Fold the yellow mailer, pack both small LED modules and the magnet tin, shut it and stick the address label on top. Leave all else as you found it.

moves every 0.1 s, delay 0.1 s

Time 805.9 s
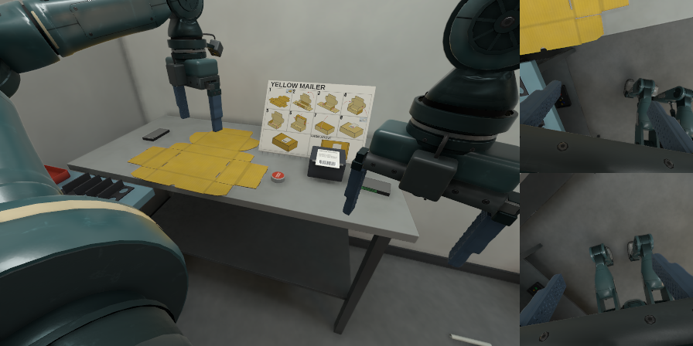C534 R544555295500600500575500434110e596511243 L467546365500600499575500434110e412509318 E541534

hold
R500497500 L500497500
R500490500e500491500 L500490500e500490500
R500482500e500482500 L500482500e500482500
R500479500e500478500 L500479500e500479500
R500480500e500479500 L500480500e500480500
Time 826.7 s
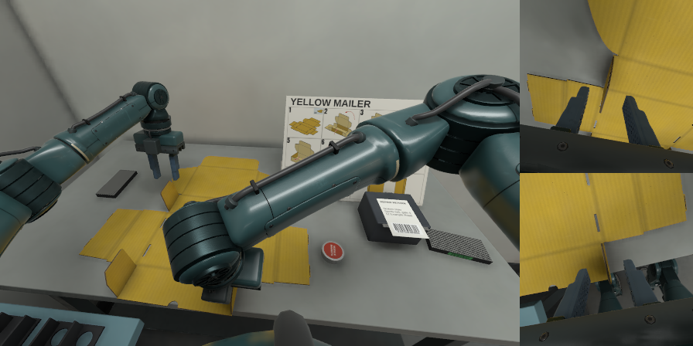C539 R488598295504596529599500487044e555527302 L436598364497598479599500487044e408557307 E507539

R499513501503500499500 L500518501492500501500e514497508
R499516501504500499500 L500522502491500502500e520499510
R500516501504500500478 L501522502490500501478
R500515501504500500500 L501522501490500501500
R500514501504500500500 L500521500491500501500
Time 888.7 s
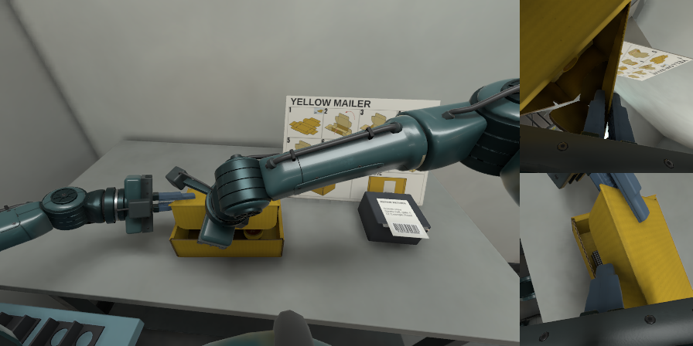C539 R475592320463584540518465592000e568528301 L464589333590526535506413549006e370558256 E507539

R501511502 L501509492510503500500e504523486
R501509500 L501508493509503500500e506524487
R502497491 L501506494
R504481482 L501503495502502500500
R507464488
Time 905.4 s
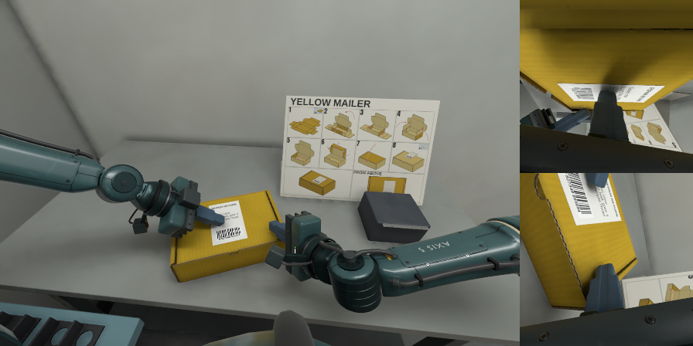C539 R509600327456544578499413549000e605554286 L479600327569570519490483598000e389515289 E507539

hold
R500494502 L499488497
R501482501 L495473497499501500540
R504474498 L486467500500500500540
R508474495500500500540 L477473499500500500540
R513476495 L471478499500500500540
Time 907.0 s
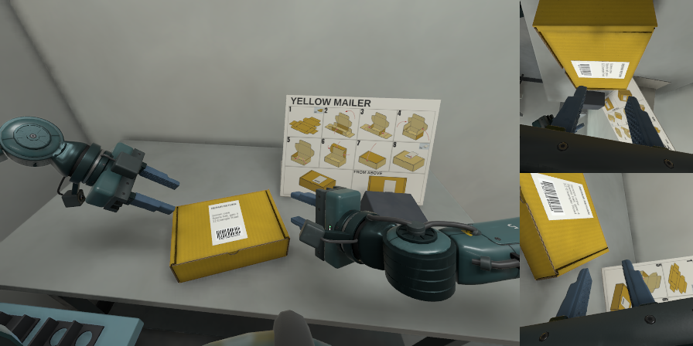C539 R519580322456545578499413550040e616539277 L458579325569570518491484598050e372520261 E507539

hold
hold
hold
hold
hold
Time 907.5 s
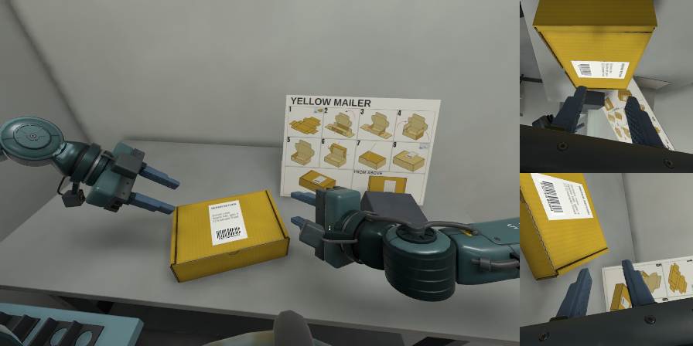C539 R519580322456545578499413550040e616539277 L458579325569570518491484598050e372520261 E507539

done
